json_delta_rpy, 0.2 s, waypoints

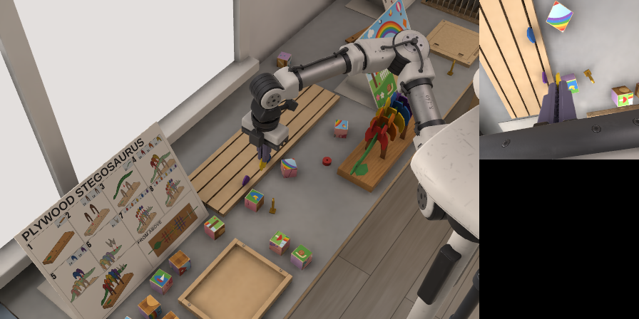R 643 188 141, 1 1 -100, -96 -27 -1, 3. Base. Camera -103 800 1232, 53 -38 -75, -59 -81 -1

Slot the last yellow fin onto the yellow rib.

{"arm": {"position": {"x": -15.2, "y": -52.1, "z": 21.7}, "rotation": {"roll": -0.2, "pitch": 0.3, "yaw": 0.0}, "grip": 0.00}, "base": {"forward": 0.1, "left": 0.1, "turn_left": 0.0}}
